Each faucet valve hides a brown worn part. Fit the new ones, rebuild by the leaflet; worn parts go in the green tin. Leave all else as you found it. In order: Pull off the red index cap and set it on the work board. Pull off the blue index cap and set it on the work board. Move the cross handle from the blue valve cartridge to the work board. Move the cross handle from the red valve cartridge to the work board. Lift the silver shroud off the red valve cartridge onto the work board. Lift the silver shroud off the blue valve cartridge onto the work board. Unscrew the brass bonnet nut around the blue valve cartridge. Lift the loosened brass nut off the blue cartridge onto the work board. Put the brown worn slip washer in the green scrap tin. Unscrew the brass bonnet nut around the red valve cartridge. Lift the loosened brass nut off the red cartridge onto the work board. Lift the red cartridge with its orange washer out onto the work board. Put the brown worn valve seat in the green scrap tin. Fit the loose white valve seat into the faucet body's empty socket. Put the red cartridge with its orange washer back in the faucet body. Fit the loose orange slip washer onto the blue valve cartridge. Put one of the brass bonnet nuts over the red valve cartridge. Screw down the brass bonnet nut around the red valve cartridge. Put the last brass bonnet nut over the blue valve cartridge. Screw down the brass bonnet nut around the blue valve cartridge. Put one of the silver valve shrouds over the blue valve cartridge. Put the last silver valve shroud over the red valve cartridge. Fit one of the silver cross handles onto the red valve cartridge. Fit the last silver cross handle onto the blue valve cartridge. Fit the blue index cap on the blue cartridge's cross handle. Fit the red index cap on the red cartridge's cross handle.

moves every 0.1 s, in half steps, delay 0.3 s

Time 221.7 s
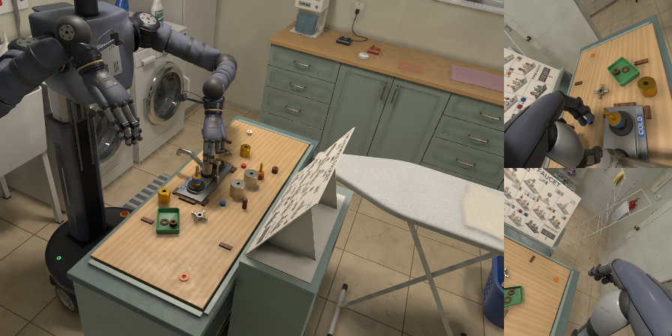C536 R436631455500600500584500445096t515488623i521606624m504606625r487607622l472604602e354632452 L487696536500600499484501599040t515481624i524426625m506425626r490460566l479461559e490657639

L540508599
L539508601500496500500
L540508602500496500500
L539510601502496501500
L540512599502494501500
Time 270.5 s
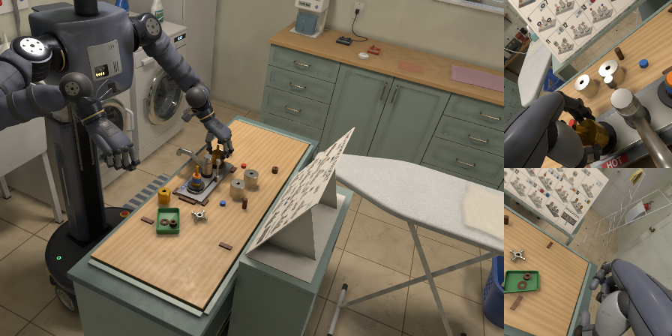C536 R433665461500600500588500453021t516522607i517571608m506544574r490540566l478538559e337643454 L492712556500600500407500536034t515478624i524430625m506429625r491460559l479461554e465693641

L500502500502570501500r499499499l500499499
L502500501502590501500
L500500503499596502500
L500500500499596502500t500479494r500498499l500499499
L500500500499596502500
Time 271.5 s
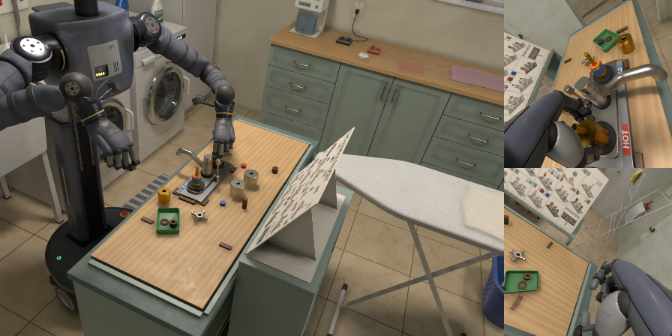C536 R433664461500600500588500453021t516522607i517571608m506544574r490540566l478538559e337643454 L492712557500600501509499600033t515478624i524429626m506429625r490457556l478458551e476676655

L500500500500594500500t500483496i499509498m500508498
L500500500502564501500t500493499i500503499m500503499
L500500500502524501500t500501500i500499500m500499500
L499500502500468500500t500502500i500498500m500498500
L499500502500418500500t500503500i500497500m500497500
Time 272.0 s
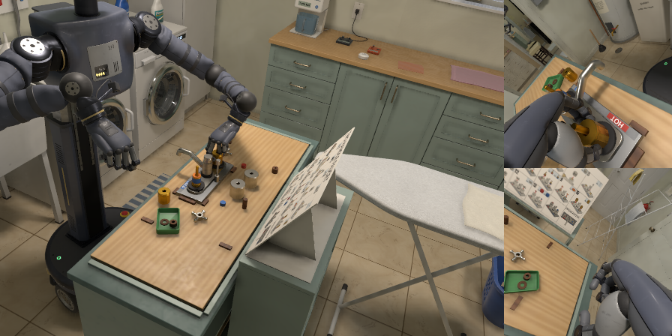C536 R433665460500600500588500453021t516522607i517571608m506544574r490540566l478538559e337643454 L492712557500600500577500564034t515478624i524429626m506429625r490457556l478458551e482673640

L500500503500396500500t500503500i500496500m500496500
L499498502500392500500t500503500i500496500m500496500r500501502l500501501
L498498499498392499500i499497500r500502506l501502505e460530545
L498500496498392499500m500499500r500501504l500502504e454546520
L500500497500392497500r500501503l501502506
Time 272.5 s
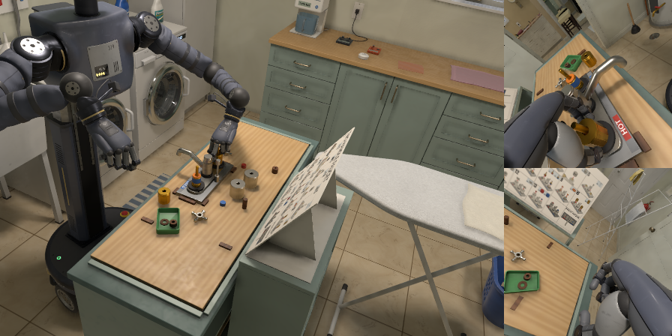C536 R433664461500600500588500453021t516522607i517571608m506544574r490540566l478538559e337643454 L492712557500600501523499597043t515482624i524424626m506424625r490457556l478458551e478675654

L500498500500390497500r500502504
L500498500500388497500l501500504
L501498498500388500500t500498500i500502500m500502500r500500504l500500502
L500498497500414500500t500495500i500505500m500505500e483538431
L498500499501450498500i500505500m500505500
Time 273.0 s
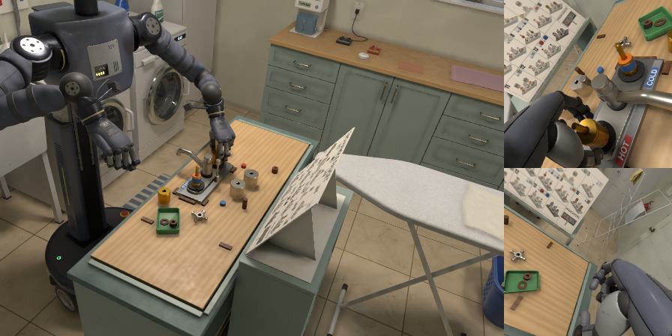C536 R433664461500600500588500453021t516522607i517571608m506544574r490540566l478538559e337643454 L492712557500600500438500579045t515483624i523423626m506423625r490460563l479461558e469684654

L500500500502478497500t500496500i500505500m500505500
Lt500501500i500505500m500505500
Lt501498500i500501500m500501500
Lt501489498i500504499m500504498r500500498l501500499
Lt502480496i499508498m500507497r500500497l501500497
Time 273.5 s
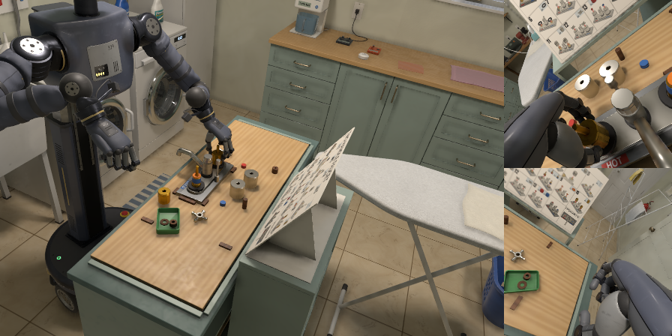C536 R433664461500600500588500453021t516522607i517571608m506544574r490540566l478538559e337643454 L492712557500600500406501535037t514480624i524429626m506428626r490460566l478461559e464693641

L499500502t502478495i499510498m499509497
L500500500500512500500t502478495i499511498m499511497r500500497l501500497
L500500500502546501500i499512497r500500497l501500497
L500500500500580503500
L500500500499594502500t502478494r500500497l500500498
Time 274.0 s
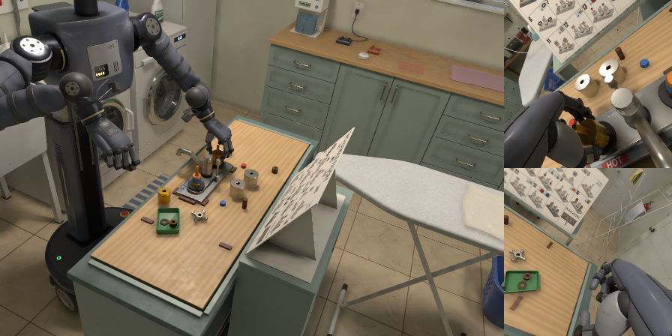C536 R433664461500600500588500453021t516522607i517571608m506544574r490540566l478538559e337643454 L492712557500600500407500537034t515478624i524429626m506429625r490460563l479461557e464693641

L499500502499596502500
L499500502499596502500r500499497l500499498
L499500502499596502500
L499500502499594502500
L499500502499594502500i498512497r499499499l500499499
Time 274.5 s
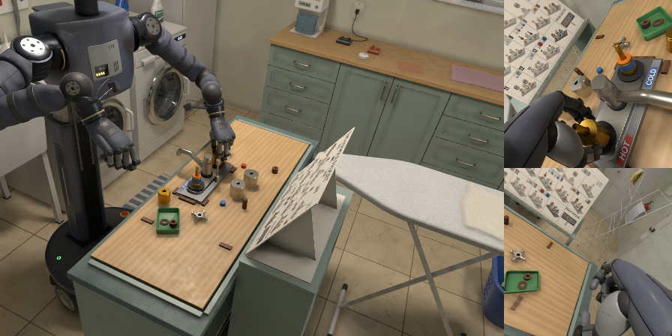C536 R433665461500600500588500453021t516522607i517571608m506544574r490540566l478538559e337643454 L492712557500600501464499593033t515478624i524429625m506430625r491460558l479461553e472681656

L499500502499596502500
L500500500499596502500
L500500500500596500500t501479494r500499499l500499499
L499498502500586500500t500486497i499508498m500507498
L499498502500554500500t500497500i500502500m500502500r500500501l500500501
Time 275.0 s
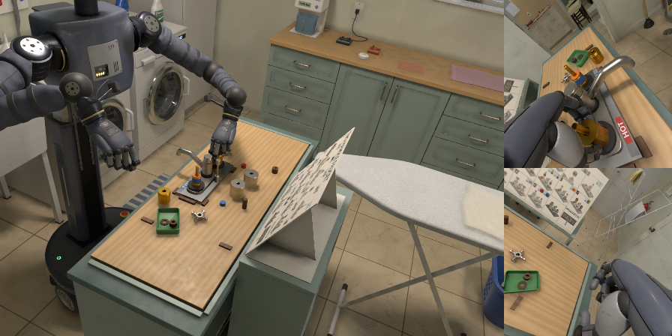C536 R433665460500600500588500453021t516522607i517571608m506544574r490540566l478538559e337643454 L492712557500600500547500588033t515477624i524429625m505430625r490459557l479459552e479674649

L499500502500508500500t500501500i500499500m500499500r500501501l500501501
L499500502500450500500t500502500i500497500m500497500
L500500503500408500500t500503500i500496500m500496500
L500500503500394500500t501503500i500495500m500495500
L500498500500392500500i500497500r500500503l501502502e468516561
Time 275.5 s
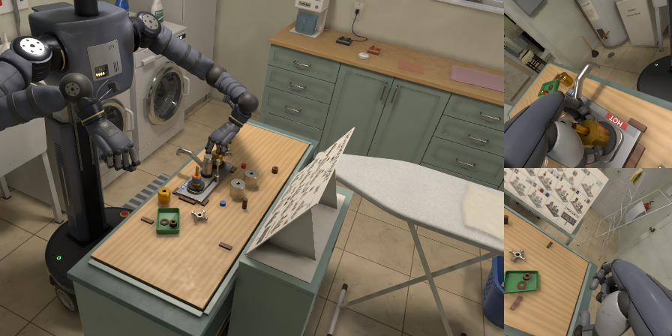C536 R433665460500600500588500453021t516522607i517571608m506544574r490540566l478538559e337643454 L492712556500600500574500567037t515480625i524428626m505429626r490459557l478459552e482673641

L500498497498392499500m501498500r500501503l501501505e459536537
L498498496498392499500t500501500
L498500499498392499500r500500505l500500504
R500500500 L500498500500390497500r500500505l500501502e464556465
L501498498501388498500l500500502
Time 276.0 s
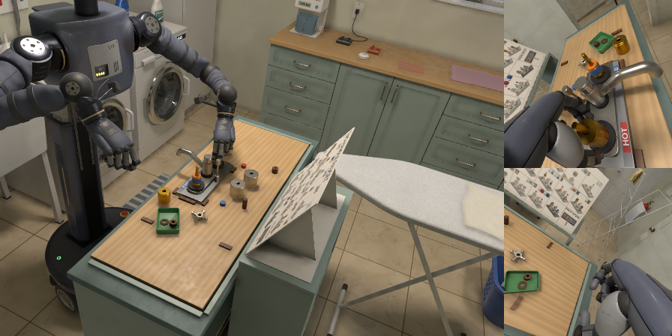C536 R433665461500600500588500453021t516522607i517571608m506544574r490540566l478538559e337643454 L492712557499600501478499597045t515483625i524423626m506423626r490460560l479461556e472680656

L501498498501392498500t500495500i500504500m500505500r500500502l500500502e476550423
L500498497500424497500i500505500m500506500
L498498499500460497500t500495500i500505500m500506500r500500501
L499500502501484498500t500499500i500505500m500506500
Lt500497499i500502499m500502499
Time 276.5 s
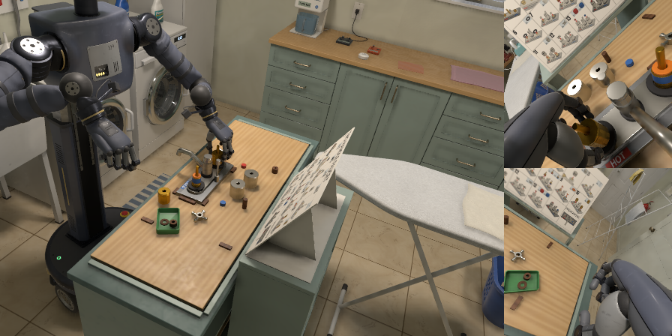C536 R433665460500600500588500453021t516522607i517571608m506544574r490540566l478538559e337643454 L492712556500600499409500542039t515480625i524426626m506427626r490460565l478461559e465692643

Lt501490498i499505499m500505498r500500498l501500498
Lt501482496i499507498m500508497r500500497
L500500500502506501500t502479495i499510498m499510497l501499497
L500500500502538501500r500500497
L500500500500574500500t502479495i499511498m499511497r500500497l501500497
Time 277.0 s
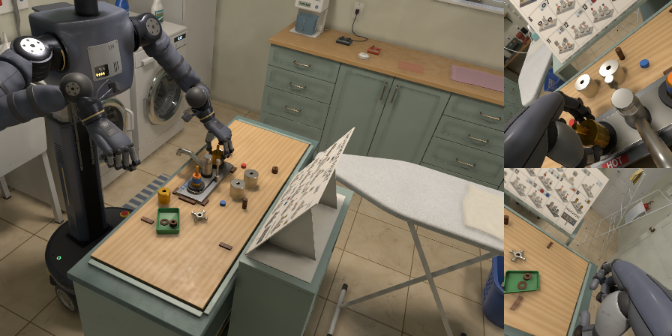C536 R433665460500600500588500453021t516522607i517571608m506544574r490540566l478538559e337643454 L492712557500600500407500536034t515478624i524429625m507429625r490460564l479461558e465693641

L500500500499592502500r500500497l500500498e531446574
L499500502499596502500r500500497l500500498
L499500502499596502500r500500497l500500498
L500500500499596502500
L500500500499596502500i499512497m501511496r500499498l500499498
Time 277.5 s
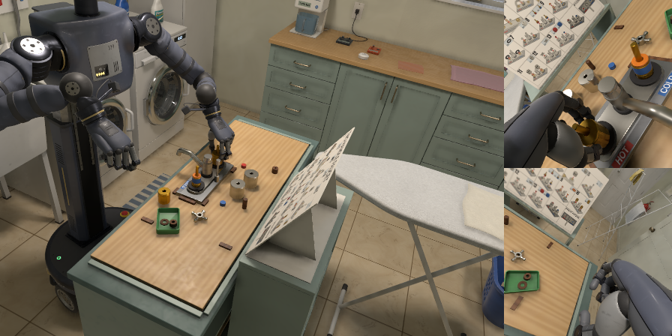C536 R433665461500600500588500453021t516522607i517571608m506544574r490540566l478538559e337643454 L492712557500600501445499584033t516477624i524429625m505430625r490460560l479460555e470683654

L499500502499594502500
L499500502499594502500
L499500502500596500500t500479494r499499499l500499499
L499500502500596500500
L499500502500590500500t500484496i499508498m499508497r500499499
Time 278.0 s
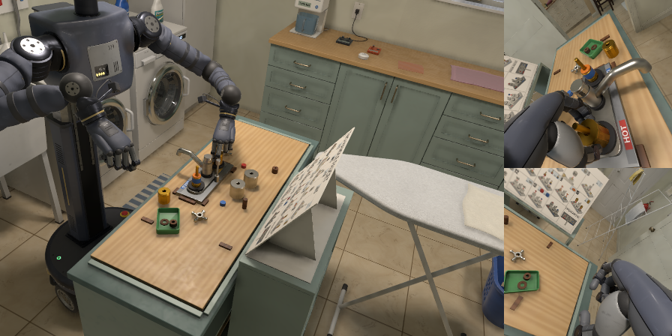C536 R433665460500600500588500453021t516522607i517571608m506544574r490540566l478538559e337643454 L492712557500600500528500596033t516477624i524429625m507430625r491459557l479459552e478674653

L499498502500560500500t501495499i500503499m500503499r501500500
L499498502500520500500t501501500i500499500m500499500l500501501
L499500502500462500500t501502500i500497500m501498500r500501501
L499500502500414500500t501503500i500496500m500497500
L499498504500394500500t501503500i500495500m500496500
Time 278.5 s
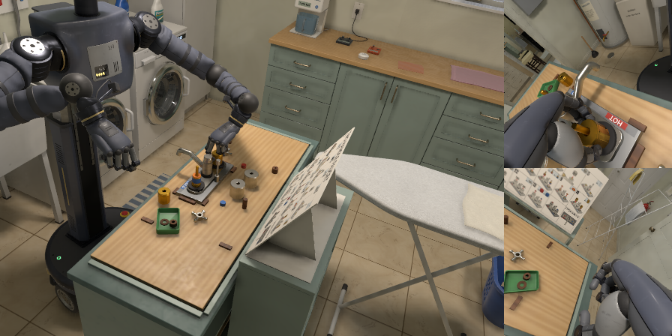C536 R433665460500600500588500453021t516522607i517571608m506544574r490540566l478538559e337643454 L492712556500600500578500562035t515479624i524429625m506429625r491458557l478459551e483672641

L499498502500392500500t500503500i500497500m500495500r500500502l500500502e468514564
L500500497498392499500r500499504e458536541
L500500497498392499500r500500505l501501505
L500498497498390499500m499500500e461550498
L500496497500388497500l500500503
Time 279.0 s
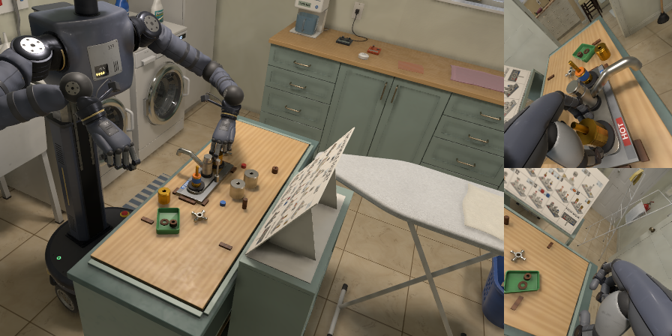C536 R433664461500600500588500453021t516522607i517571608m506544574r490540566l478538559e337643454 L492712557500600501501499600045t516483624i524423625m507423626r491459559l478460554e475677656

L500498500500388497500m500501500r499500502l500500502
L501498498500390497500t499497500i500502500m500503500r499501503l500501502e473550426
L500498497500416497500t499495500i500505500m500506500
L500496497500452497500r500500502
L500500500501480498500t500496500i500505500m500506500
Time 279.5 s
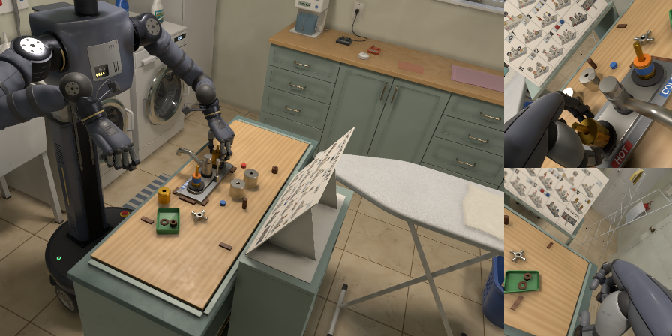C536 R433665461500600500588500453021t516522607i517571608m506544574r490540566l478538559e337643454 L492712557499600500423499563045t515483624i524423625m506423626r490459564l478460558e467688651

L500500503t501501500i500505500m500505500
Lt501498500i499501500m500502499
Lt501489498i499504499m500505498r500500498l501499498
L498500499500504500500t501480496i498508498m500508497r500500497
L500500500500534500500t501478495i499510498m500509497l501499497
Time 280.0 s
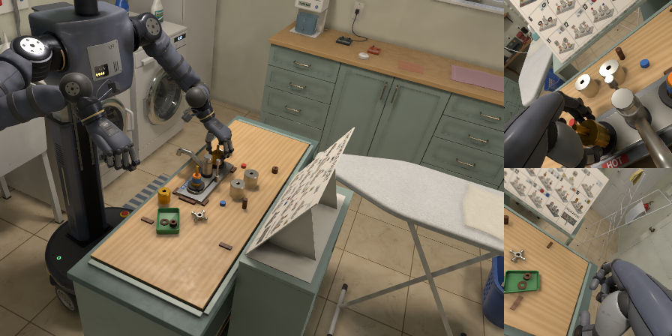C536 R433665461500600500588500453021t516522607i517571608m506544574r490540566l478538559e337643454 L492712557500600500407500536036t515480624i524429626m506429626r490460566l478461560e465693641

L500500500502572501500t502478494i499511497m500511496r500500497e525460565
L500500500500596503500r500500497l500500498
L500500500499602502500r500500497l500500498
L499500502497602500500i499512498r500500497l500500498
L497498500499600502500t500482495i499510498m500509497
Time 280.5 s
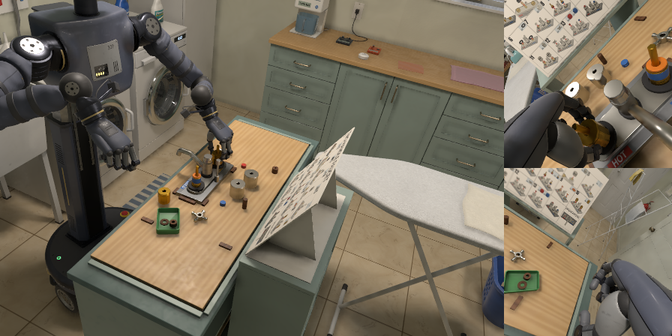C536 R433665461500600500588500453021t516522607i517571608m506544574r490540566l478538559e337643454 L492712557500600501424499565033t515477624i524429625m506430625r490460562l479460556e467689647

L498498499499572502500t500493499i499504499m500504499r500499500
Lt499501500i500500499m500499500r500500502l500500501
L497498500499478502500t498502500i500498500m500498500
L496500502500430500500t498503500i500497500m500496500
L497500500500404500500t500503500i500496500m500496500
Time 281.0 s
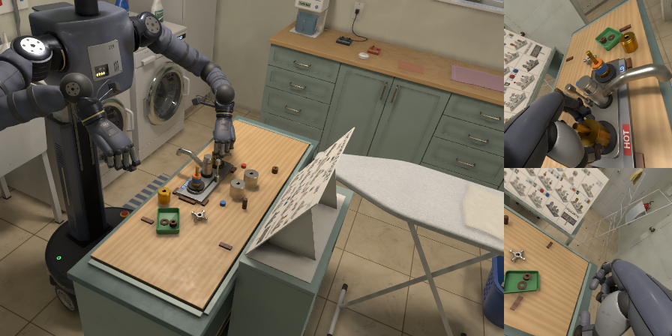C536 R433665460500600500588500453021t516522607i517571608m506544574r490540566l478538559e337643454 L493712557500600501492499600035t517479624i524428625m506430625r490459560l479460554e475676657

L500498500498398499500t499497500i500502500m500501500r500500505l501501505
L501498498498422499500t499494500i500504500m500501500
L501498498500456497500m501500500
L503500500501480498500t501500500i500504500m500499500
Lt502493499i499502500m500504499r500500499l500500499
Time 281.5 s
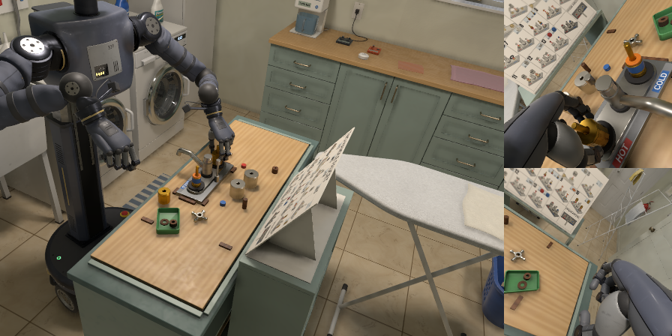C536 R433665461500600500588500453021t516522607i517571608m506544574r490540566l478538559e337643454 L492712557499600500431500573039t515480624i524426625m506426625r490460564l479461558e470683654

Lt503484496i499505499m499508498r500500497l500500498
L500500500t502481496i499506499m500509498l501500497
Li499507498m500507498r500500497
L500500500500508500500t503472491i499512497m500512496r500500497l501499497
L503500500500516500500t503469489i498514496m499514495r500500497
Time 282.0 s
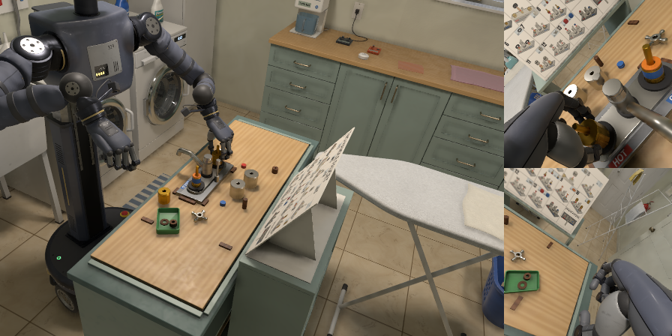C536 R433665461500600500588500453021t516522607i517571608m506544574r490540566l478538559e337643454 L492712557500600500422500563035t515478624i524428625m506428625r490460564l479461558e469687650

L503500500500522500500t503468489i498515496m499515495r500500497l500500498
L501498498500522500500t502464486i498518495m500516494r500500497l500500498
L501498498500522500500t502460483i498520494m500518493l500500498
L501500498500522500500t502457480i498522493m500519492r500499497l500499498
L501498498500516500500l500499498
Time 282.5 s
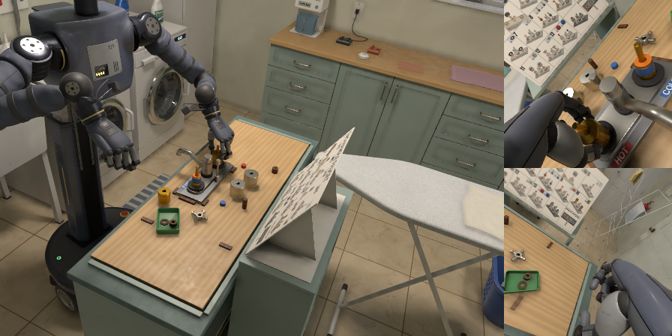C536 R433665461500600500588500453021t516522607i517571608m506544574r490540566l478538559e337643454 L492712557500600500431500573033t517477624i523428625m505430625r490460560l479461554e470685653

Lt501457481m500518493
Lt501459482i498522494r499499499l500499499
Lt500460483i498521494m500516494
Lt499464486i499518495m500514495r499499499l500499499
L498500499500504500500t498466487i499517495m501513495r500498499
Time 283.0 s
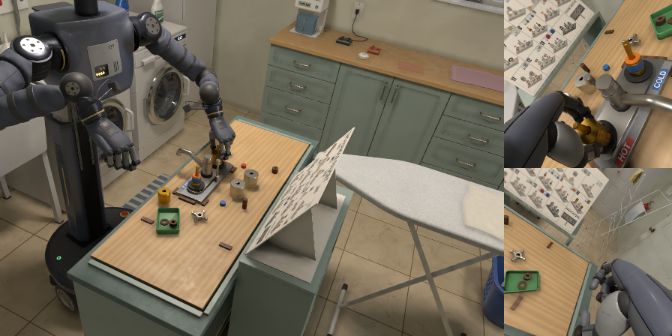C536 R433665461500600500588500453021t516522607i517571608m506544574r490540566l478538559e337643454 L493712557500600501439499579032t517476624i523428625m505431624r490459557l478459551e471683654

Lt498467488i499517496m501512496
L498500496500504500500t498468489i499516496
L498500496500506500500t498469489m500512496
L497500498500506500500t498469489
L497500498500506500500
L497500498500506500500t499466487i498517495m500513495
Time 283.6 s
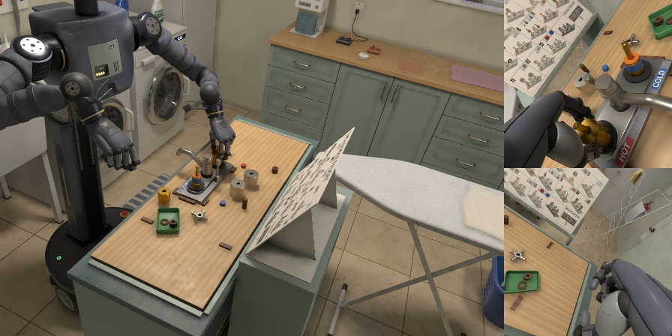C536 R433665461500600500588500453021t516522607i517571608m506544574r490540566l478538559e337643454 L493712557500600501441500581032t516476624i524429625m506430625r490457556l478458551e471682655

L497500498499506502500t500465486i498518495m500514495
hold
hold
L497500498500506500500
L497498498500510500500
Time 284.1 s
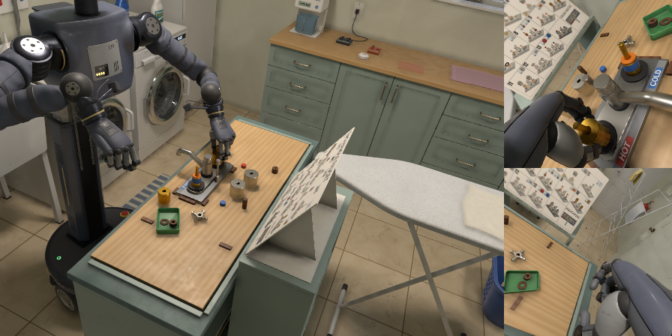C536 R433665461500600500588500453021t516522607i517571608m506544574r490540566l478538559e337643454 L493712557500600500444500583032t515476624i524429625m506430625r490457556l478458551e471682655

L497498498500512500500
L497500498500512500500
L497500498500510500500
L495498496500510500500
hold
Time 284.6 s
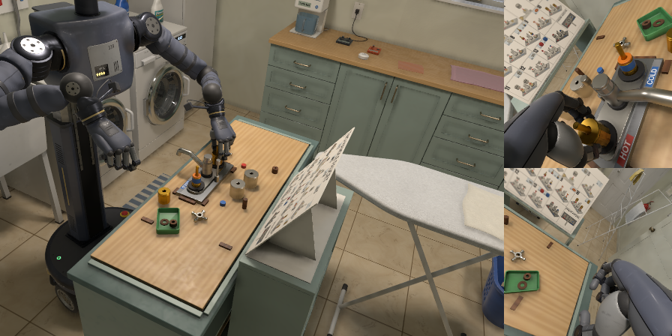C536 R433665461500600500588500453021t516522607i517571608m506544574r490540566l478538559e337643454 L493712557500600500450500586032t515476624i524429625m506430625r490457556l478458551e471681656

hold
hold
L495500496500506500500
L495500496500508500500
L495498496499510502500
L495498496500510503500
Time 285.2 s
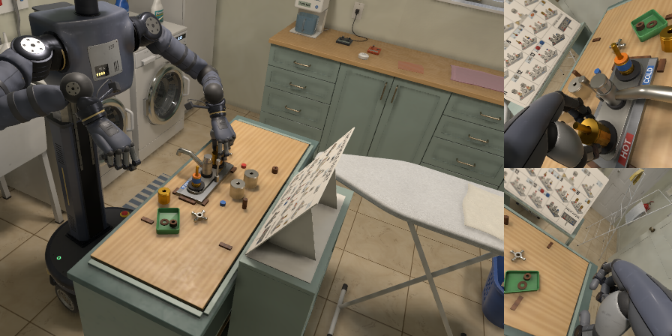C536 R433665461500600500588500453021t516522607i517571608m506544574r490540566l478538559e337643454 L493712557500600500453500588032t515476624i524429625m506430625r490457556l478458551e472680657

L495500496502508501500
L495500496500508500500
hold
hold
L495500496500504500500
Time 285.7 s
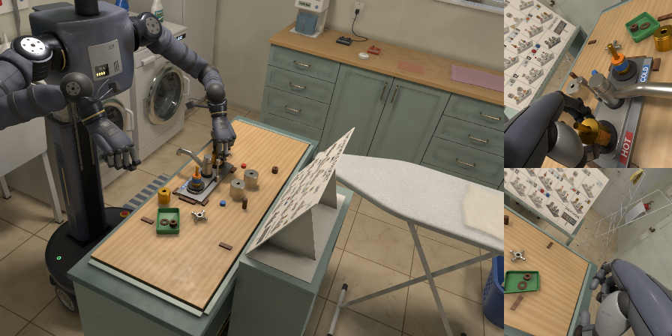C536 R433665461500600500588500453021t516522607i517571608m506544574r490540566l478538559e337643454 L493712557500600501458500591032t515476624i524429625m506431625r490457556l478458551e472679657

L495498496500506500500
L495498496500506500500
L495500496500506500500
L494500498499506502500t499465486
L494498498499506502500
